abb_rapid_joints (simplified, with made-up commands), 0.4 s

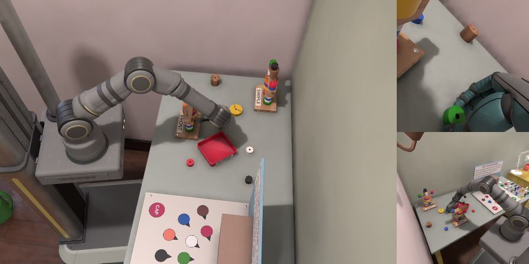R joints -14 53 -15 84 69 49 -114, 551 127 773, 0 0 -100, 35 94 0, 23, tips 13 21 106, 18 57 106, 4 56 106. Torso joints 507. Base. Camera 399 -717 1961, 4 56 -83, 100 -8 -1
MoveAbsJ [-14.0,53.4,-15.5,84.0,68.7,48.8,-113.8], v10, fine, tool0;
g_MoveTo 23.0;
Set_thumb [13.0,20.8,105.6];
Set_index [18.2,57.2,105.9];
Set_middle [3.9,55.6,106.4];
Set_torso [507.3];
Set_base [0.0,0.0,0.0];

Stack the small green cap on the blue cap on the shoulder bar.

MoveAbsJ [-14.5,51.3,-16.1,84.8,67.6,49.7,-112.4], v30, fine, tool0;
g_MoveTo 7.6;
Set_thumb [13.1,31.2,102.8];
Set_index [17.6,52.2,104.3];
Set_middle [3.9,52.6,104.8];
Set_base [0.0,0.1,0.0];
